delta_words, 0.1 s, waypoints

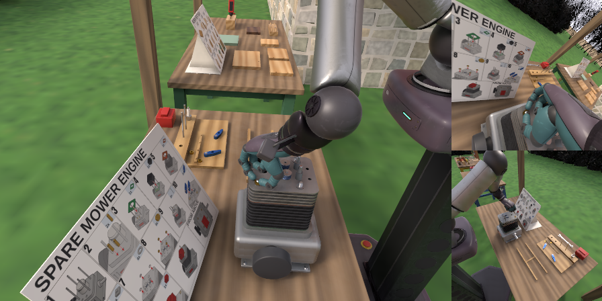R 76 413 457, 0 100 0, -64 0 77, 1, tips 16 34 106, 19 58 108, 7 44 69, -10 41 61, -22 40 55. Base. Camera 628, 1 59 81, 100 -3 0

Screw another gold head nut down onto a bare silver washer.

R right 1 down 1 near 1 cw 3 close 1t504512494i501489494m500500500r500500500l500501499 B501500500
